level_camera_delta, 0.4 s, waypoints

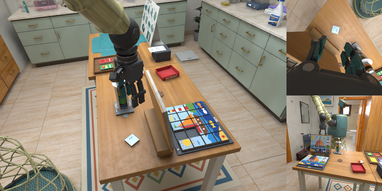R -64 418 508, 0 100 0, -67 0 74, 55. Base. Camera 653, -4 63 77, 100 6 0

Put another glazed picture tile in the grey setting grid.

R479660483500495500500 B500500500
